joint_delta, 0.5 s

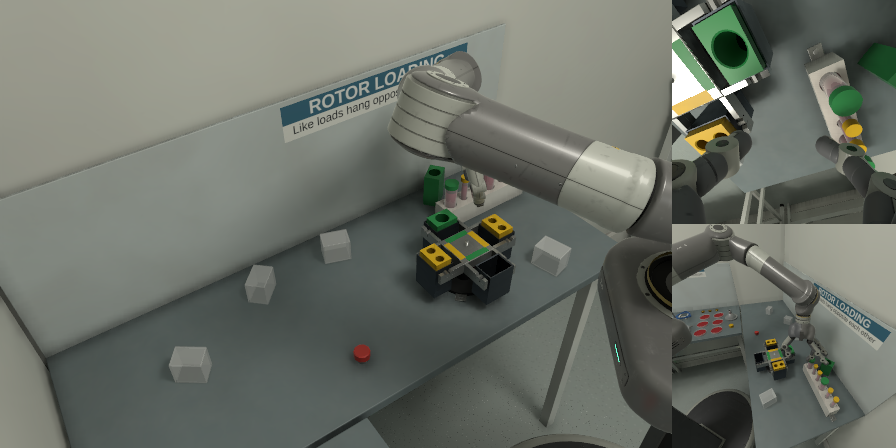R joints 7 72 -70 100 42 73 -39, 338 -471 162, -21 -8 -97, 24 -97 3, 65, tips 0 -45 176, 30 125 157, 0 43 178, -30 119 162. Torso joints 857. Base. Camera 412 621 980, 17 -74 -65, -98 -17 -6

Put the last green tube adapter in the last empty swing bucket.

R583390622487529313040501t500500500i500500500m500500500r500502498 B500500500
